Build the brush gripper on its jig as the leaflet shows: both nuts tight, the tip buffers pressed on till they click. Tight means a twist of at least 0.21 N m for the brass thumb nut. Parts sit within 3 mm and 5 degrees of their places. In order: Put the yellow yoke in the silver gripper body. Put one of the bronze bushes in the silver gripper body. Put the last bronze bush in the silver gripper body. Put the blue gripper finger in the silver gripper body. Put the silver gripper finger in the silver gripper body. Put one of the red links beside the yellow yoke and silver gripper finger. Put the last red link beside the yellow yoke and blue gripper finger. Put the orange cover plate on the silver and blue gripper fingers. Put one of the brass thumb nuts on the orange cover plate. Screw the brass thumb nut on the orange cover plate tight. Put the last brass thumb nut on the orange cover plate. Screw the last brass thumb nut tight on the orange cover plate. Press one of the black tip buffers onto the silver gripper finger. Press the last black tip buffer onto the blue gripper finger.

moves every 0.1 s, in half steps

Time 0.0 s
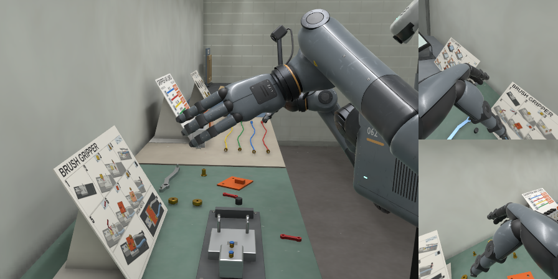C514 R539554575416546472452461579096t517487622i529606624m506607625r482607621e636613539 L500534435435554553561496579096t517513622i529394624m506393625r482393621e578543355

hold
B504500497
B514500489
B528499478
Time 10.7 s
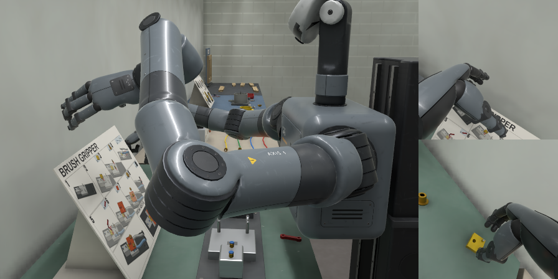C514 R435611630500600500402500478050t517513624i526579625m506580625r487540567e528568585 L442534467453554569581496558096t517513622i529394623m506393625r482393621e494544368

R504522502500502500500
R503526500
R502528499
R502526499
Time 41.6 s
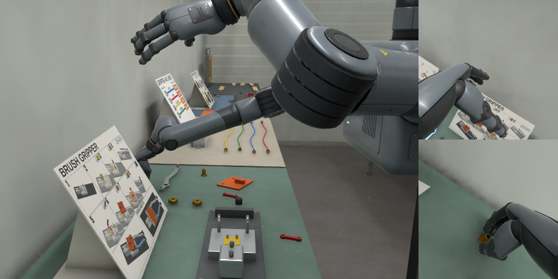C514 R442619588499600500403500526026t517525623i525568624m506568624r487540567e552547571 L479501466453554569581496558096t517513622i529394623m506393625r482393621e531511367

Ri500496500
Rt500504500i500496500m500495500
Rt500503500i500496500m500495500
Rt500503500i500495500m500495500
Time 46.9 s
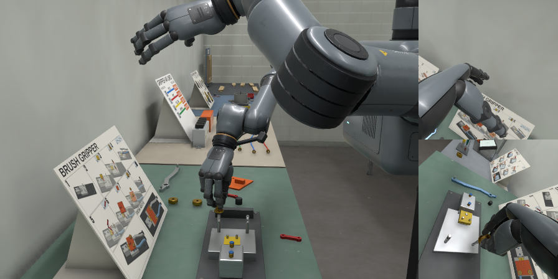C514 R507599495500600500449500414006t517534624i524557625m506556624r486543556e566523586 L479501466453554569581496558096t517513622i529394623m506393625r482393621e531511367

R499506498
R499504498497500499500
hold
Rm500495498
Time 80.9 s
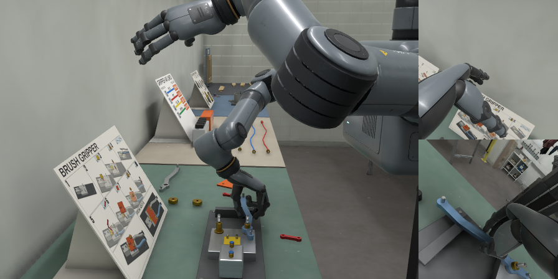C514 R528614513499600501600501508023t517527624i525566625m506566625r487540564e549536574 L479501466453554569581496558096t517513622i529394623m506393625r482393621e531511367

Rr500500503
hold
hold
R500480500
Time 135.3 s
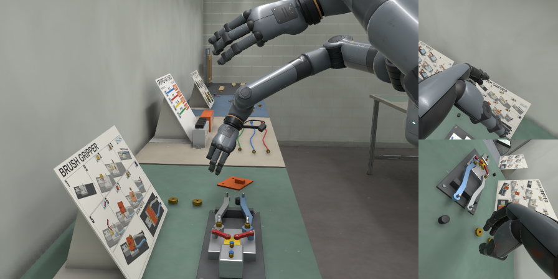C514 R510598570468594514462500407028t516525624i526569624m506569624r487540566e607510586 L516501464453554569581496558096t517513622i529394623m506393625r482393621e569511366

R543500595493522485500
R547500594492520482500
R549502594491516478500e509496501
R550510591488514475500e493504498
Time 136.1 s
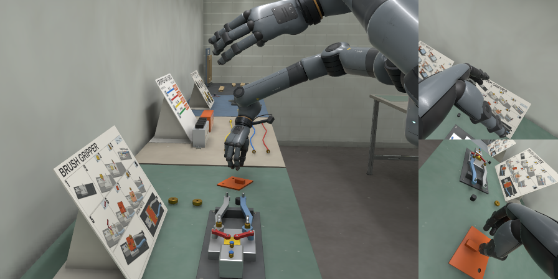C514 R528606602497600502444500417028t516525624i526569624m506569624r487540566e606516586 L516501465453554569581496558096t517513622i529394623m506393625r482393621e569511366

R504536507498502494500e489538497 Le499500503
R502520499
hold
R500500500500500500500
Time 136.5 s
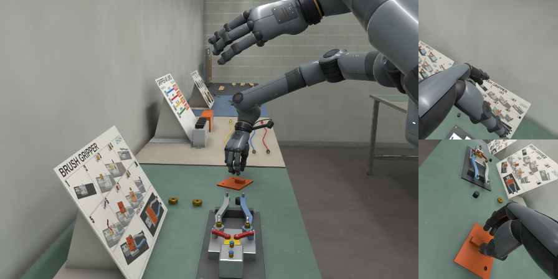C514 R529611603500600501443500418028t516525624i526569624m506569624r487540566e605521586 L517501464453554569581496558096t517513622i529394623m506393625r482393621e569511366

hold
hold
R498506501
R499512503
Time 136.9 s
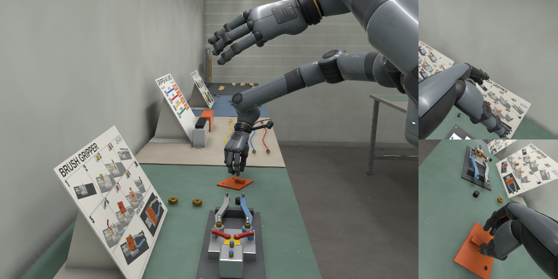C514 R529612603500600500443500418028t516525624i526569624m506569624r487540566e604521586 L516501464453554569581496558096t517513622i529394623m506393625r482393621e569511366

R499518503500502500500
R499522503e501522497
R501522502
R503522501
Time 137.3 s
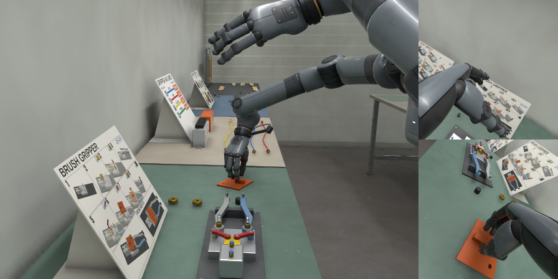C514 R529616604500600500442500418028t516525624i526569624m506569624r487540566e604525585 L516501464453554569581496558096t517513622i529394623m506393625r482393621e569511366

R499518498
R499516498
R500510500
R500508500e502512499
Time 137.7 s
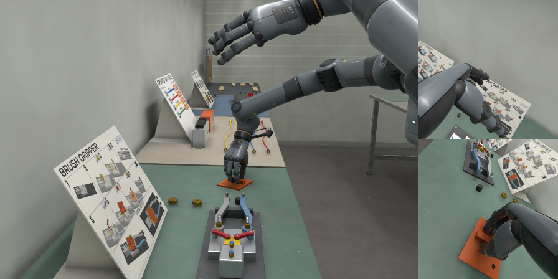C514 R529619604500600500442500418028t516525624i526569624m506569624r487540566e602528584 L516501464453554569581496558096t517513622i529394623m506393625r482393621e569511366

hold
hold
hold
Rt500506500i500496500m500496500
hold
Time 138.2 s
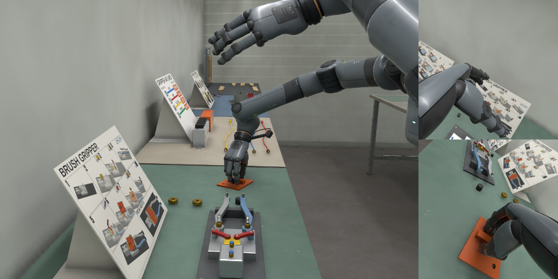C514 R529620604500600500443500418026t516525624i525569624m506568624r487540566e603529584 L516501464453554569581496558096t517513622i529394623m506393625r482393621e569511366

Rt500506500i500496500m500496500
Rt500505500i500496500m500496500
Rt500505500i500496500m500496500
Rt500499500i500496500m500496500
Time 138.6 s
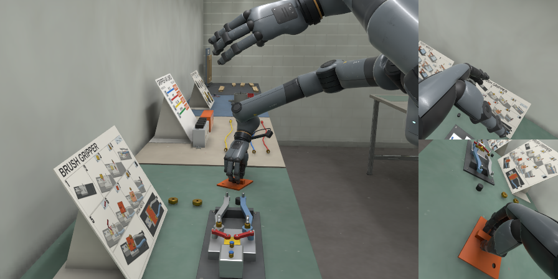C514 R529620604500600500442500418015t516532624i525563625m506563624r487540566e603529584 L516501464453554569581496558096t517513622i529394623m506393625r482393621e569511366

Ri500496500m500498500
Rt501507498i500498499m500498499
Rt502520494i499493498m500493497r500500498
Rt504531488i499488495m500488494r500500497
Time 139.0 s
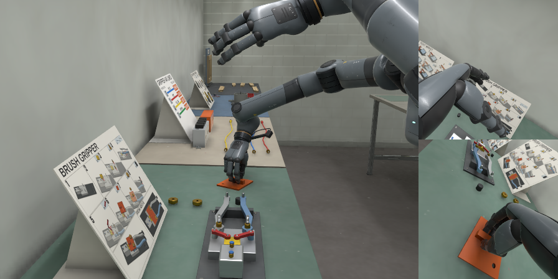C514 R529620604500600500443500418011t517534623i525561624m506561624r487540565e603529584 L516501464453554569581496558096t517513622i529394623m506393625r482393621e569511366

Rt504532486i499485494m500486493
Ri499484494m500485493r500500497
Rr500500497
hold
Rr500500497
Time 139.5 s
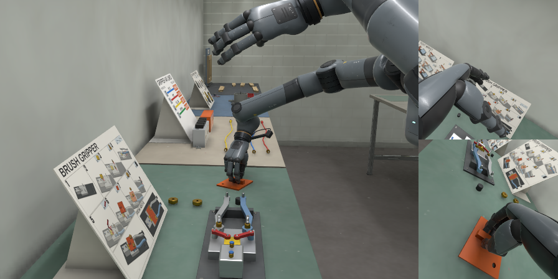C514 R529620604500600500442500418010t516535623i525561624m506561624r487541561e603529584 L516501464453554569581496558096t517513622i529394623m506393625r482393621e569511366

hold
hold
R500484500r500501498
R500466500501500502500
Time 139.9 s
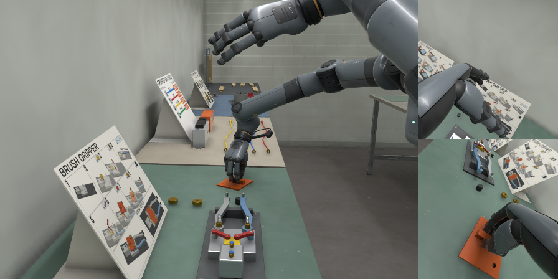C514 R529619604500600500443500418010t516535623i525561624m506561624r487541559e603528585 L516501465453554569581496558096t517513622i529394623m506393625r482393621e569511366

R497444497504504505500
R494428489506508506500r500501499
R485418473507512510500
R471418455506514513500
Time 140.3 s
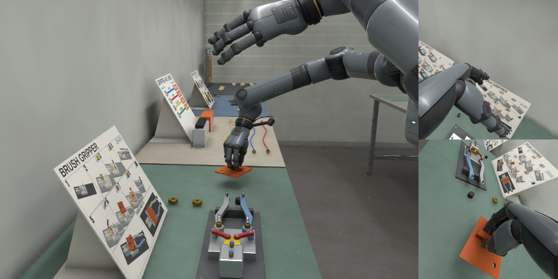C514 R527605602495600504438501421010t516535623i525561624m506561624r487542557e611517588 L516501465453554569581496558096t517513622i529394623m506393625r482393621e569511366

R456436434504516513500
R448458422502518512500
R443480415500520513500
R445494413500522513500
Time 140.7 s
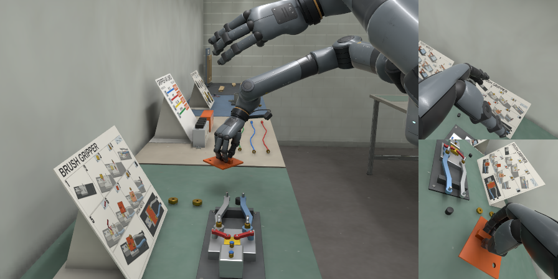C514 R516595586487599508428496430010t516535623i525561624m506561624r487542557e615510588 L516501464453554569581496558096t517513622i529394623m506393625r482393621e569511366

R448498410497524511500
R452498408497526509500e475496493
R460498416496524506500
R468496426494522506500
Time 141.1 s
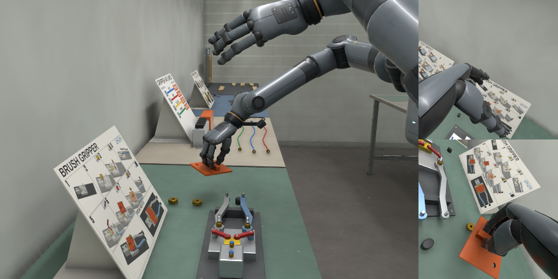C514 R505595567483598507417490445010t516535623i525561624m506561624r487542557e610510587 L516501464453554569581496558096t517513622i529394623m506393625r482393621e569511366

R474500431493522504500
R479502423493524504500e487548500
R481500414491526505500
R485500408490530503500
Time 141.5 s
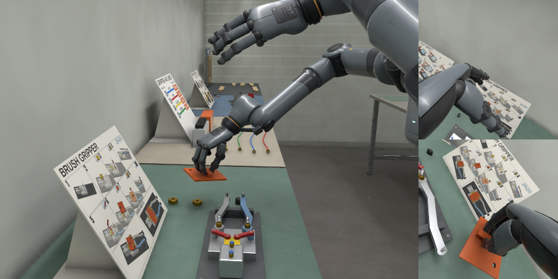C514 R501595553482598505411486457010t516535623i525561624m506561624r487542557e608518587 L516501465453554569581496558096t517513622i529394623m506393625r482393621e569511366

R489498401490530503500
R498496396490530503500
R506496395490530501500
R514496395491528497500
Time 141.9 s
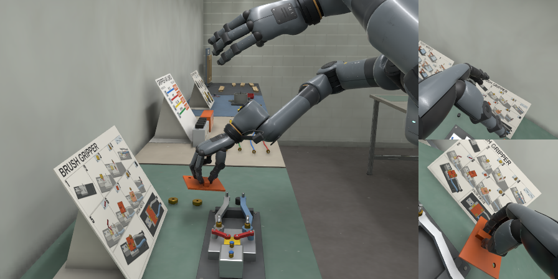C514 R499595528482598501403482482010t516535623i525561624m506561624r487542557e603532584 L516501464453555569581496558096t517513622i529394623m506393625r482393621e569511366

R521496397493524492500e456544468
R528496397495522491500e450536463
R532498397496520489500t505529487r500501499
R535498399498516488500
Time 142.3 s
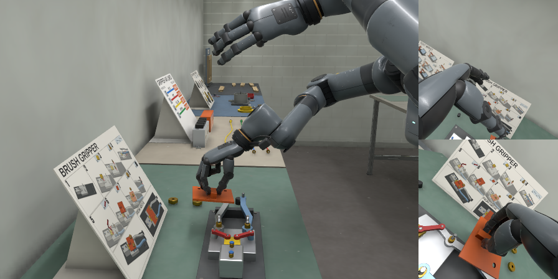C514 R505595506489599499401489500010t516535623i525561624m506561624r486543557e593541576 L516501464453555569581496558096t517513622i529394623m506393625r482393621e569511366

R538498402500514487500
R536502411500512487500
R532506423500510487500e458522446
R523512446501506491500e471514461
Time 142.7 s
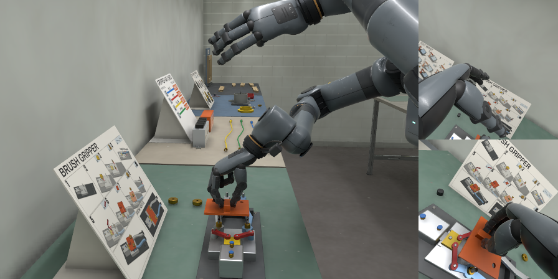C514 R512596487498600499400498510010t516535623i525561624m506561624r486543556e583548564 L516501464453554569581496558096t517513622i529394623m506393625r482393621e569511366

R512518471503504495500e484512476
R505514490
R503506497
hold
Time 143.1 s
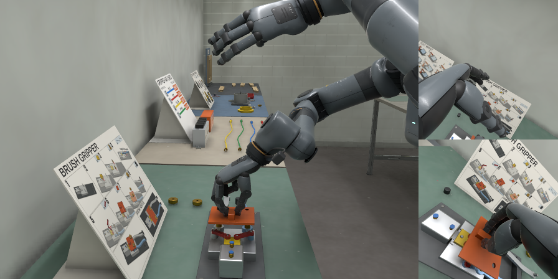C514 R514599483500600500401500512010t516535623i525561624m506561624r486543556e581550561 L516501464453555569581496558096t517513622i529394623m506393625r482393621e569511366

hold
hold
R501500502500498500500
R503502501498498501500
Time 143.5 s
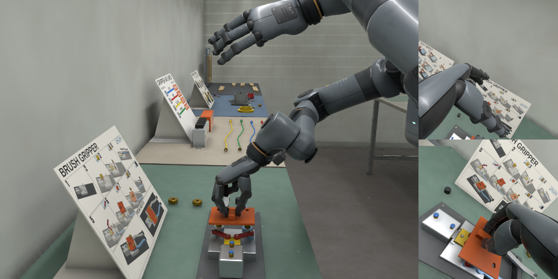C514 R514599483500600500401500511010t516535623i525561624m506561624r486543556e581550561 L516501464453554569581496558096t517513622i529394623m506393625r482393621e569511366

R503504501499498503500
R503502501499498503500
hold
R502500499
hold
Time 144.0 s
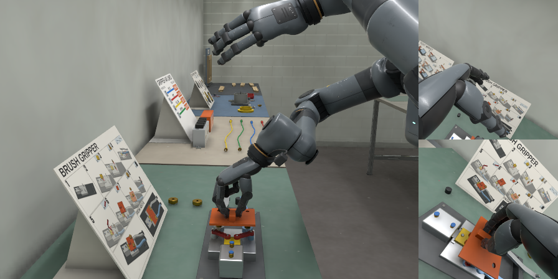C514 R514600483499600499400499510010t516535623i525561624m506561624r486543556e582550562 L516501464453554569581496558096t517513622i529394623m506393625r482393621e569511366

hold
hold
R503498501498500501500
R503500501496498501500
hold
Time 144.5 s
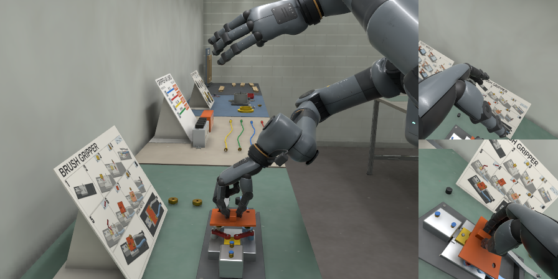C514 R515600483499600498400499509010t516535623i525561624m506561624r486543556e583550563 L516501464453554569581496558096t517513622i529394623m506393625r482393621e569511366

R501500502
R500502500
R500504500
hold
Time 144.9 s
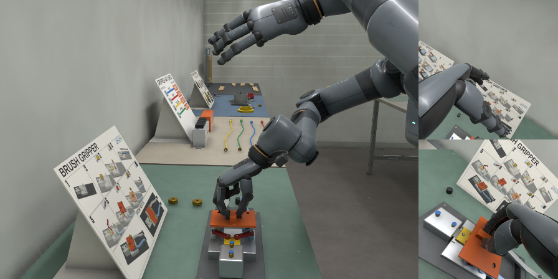C514 R515601483499600497400499509010t516535623i525561624m506561624r486543556e583551563 L516501464453554569581496558096t517513622i529394623m506393625r482393621e569511366

R500502500
R500506500
R502510499
R502512499
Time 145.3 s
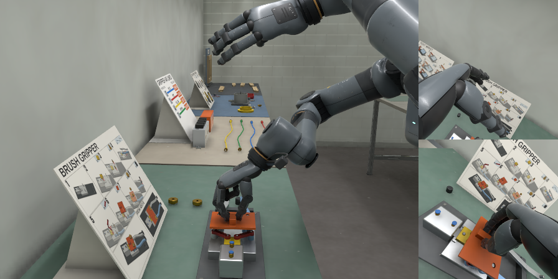C514 R515602483499600497400499509010t516535623i525561624m506561624r486543556e583551563 L516501464453554569581496558096t517513622i529394623m506393625r482393621e569511366

R502514499
R500512500
R500510500
R500508500
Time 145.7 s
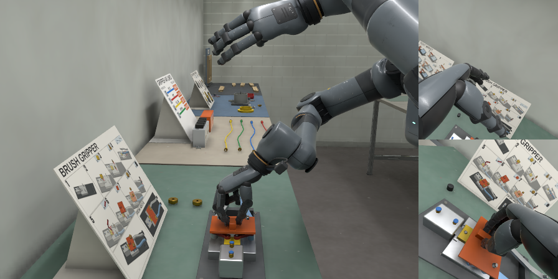C514 R515605483499600497400499509010t516535623i525561624m506561624r486543556e584552562 L516501464453554569581496558096t517513622i529394623m506393625r482393621e569511366

R501506497502500499500
hold
hold
hold
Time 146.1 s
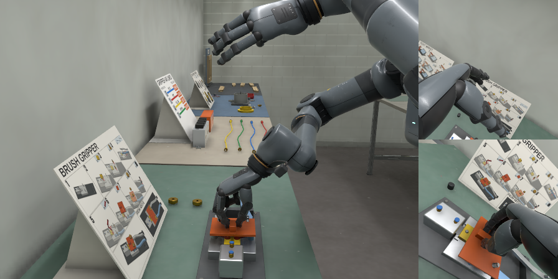C514 R515606483499600498400499509010t516535623i525561624m506561624r486543556e583553561 L516501464453554569581496558096t517513622i529394623m506393625r482393621e569511366

R501496502501502502500
R501496502499502503500
hold
R501496502497500503500
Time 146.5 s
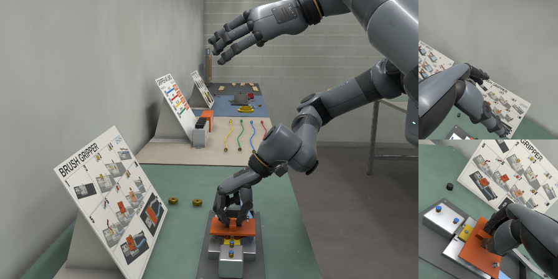C514 R515606483498600498401498510010t516535623i525561624m506561624r486543556e584553562 L516501464453554569581496558096t517513622i529394623m506393625r482393621e569511366

hold
R500498500
R499500498
R499502498
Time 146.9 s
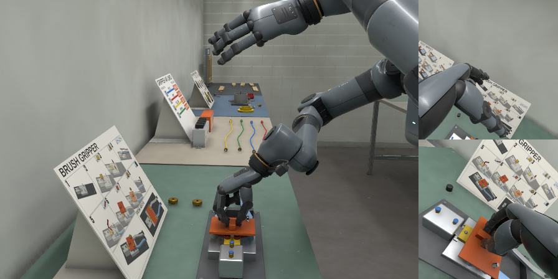C514 R515606483497600496401497510010t516535623i525561624m506561624r486543556e584553562 L516501464453554569581496558096t517513622i529394623m506393625r482393621e569511366

R500502500502500499500
R502502499504500499500
R502500499504500499500
R500500500
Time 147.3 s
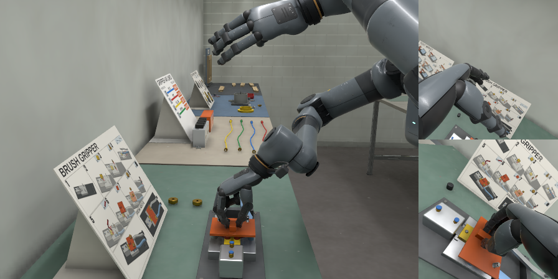C514 R515607483497600498401498510010t516535623i525561624m506561624r486543556e584553562 L516501464453554569581496558096t517513622i529394623m506393625r482393621e569511366

R500500500502500499500
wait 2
Rt502515495i499491497m500492496
Rt499500500i500499500m500499500
Rt500499500i500501500m500501500
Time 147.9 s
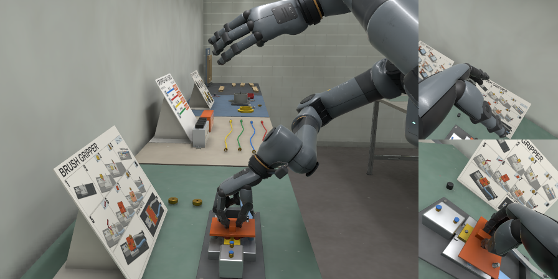C514 R515607483498600499401498510011t516534623i525562625m506561624r486543556e583553561 L516501464453554569581496558096t517513622i529394623m506393625r482393621e569511366

Rt500499500i500502500m500502500
Rt500499500i500502500m500502500
Rt500498500i500503500m500503500
Rt500497500i500503500
Ri500501500m500501500
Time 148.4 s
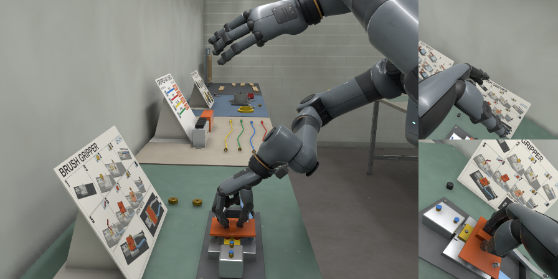C514 R515607483498600499401498510018t516530624i525565625m506565625r486543556e583553561 L516501464453554569581496558096t517513622i529394623m506393625r482393621e569511366

Rt500498500r500498504
Rr500499505
Rt501499500r500499505
Rr500499506
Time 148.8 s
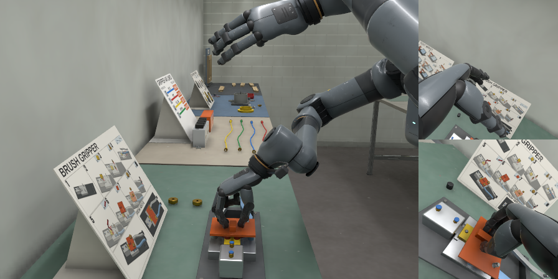C514 R515607483498600499401498510020t516529624i525565625m506565625r487542561e583553561 L516501464453554569581496558096t517513622i529394623m506393625r482393621e569511366

hold
Rr500499504
hold
R500490500t500495500i501505500m500505500
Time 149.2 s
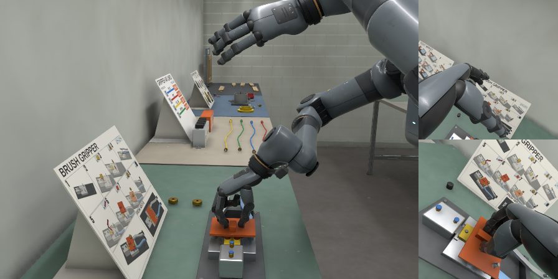C514 R515607483498600499401498510021t517528624i525565625m506565625r487540566e583553561 L516501464453554569581496558096t517513622i529394623m506393625r482393621e569511366

R499474503501500502500t500490500i501510500m500510500r500500501
R492468515499500509500
R481474540495502518500m500506500e524482536
R470486564494504527500e541484548
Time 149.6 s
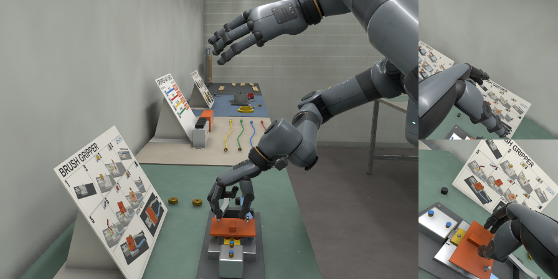C514 R512601487491600498401491510039t517519624i526575625m506575625r487540567e586551565 L516501464453554569581496558096t517513622i529394623m506393625r482393621e569511366

R461494582494504533500e550486551
R456500592498504532500
R452502593501506529500
R452502591501508523500
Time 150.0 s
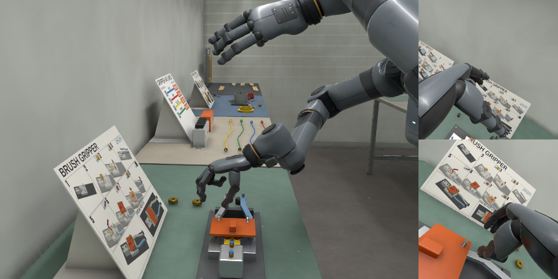C514 R503600506468595497406469514041t517518624i526575625m506576625r487540567e596548574 L516501465453554569581496558096t517513622i529394623m506393625r482393621e569511366

R450504592503508516500e521484520
R448502592505508509500
R450500592504508505500
R450502594504510501500
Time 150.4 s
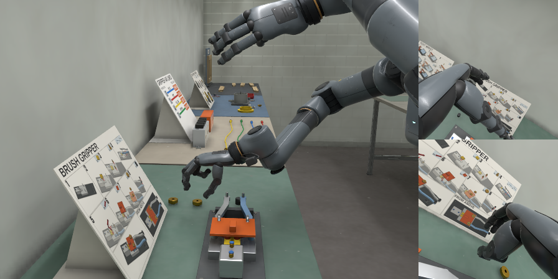C514 R492600526461592502410461518041t517518624i526575625m506576625r487540567e599545578 L516501464453554569581496558096t517513622i529394623m506393625r482393621e569511366

R448500592504510494500
R447500590502508487500e479468500
R445504591501506477500
R448512588498504469500
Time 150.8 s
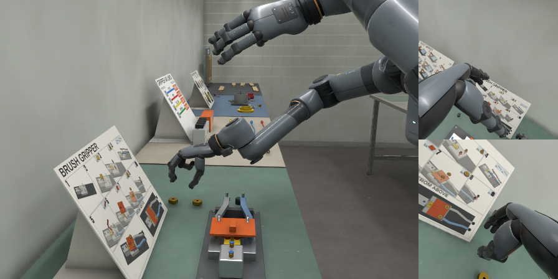C514 R481601546470595506407470523041t517518624i526575625m506576625r487540567e595539578 L516501464453554569581496558096t517513622i529394623m506393625r482393621e569511366

R453522576495504464500
R464532558495504466500
R476538535495502470500
R489540518495502478500
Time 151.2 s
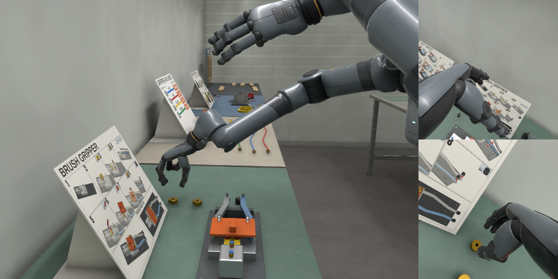C514 R473608559495600501404494526041t517518624i526575625m506576625r487540567e584536571 L516501464453554569581496558096t517513622i529394623m506393625r482393621e569511366

R496532506498502488500
R501524502
R502510499
R502502499500500500500
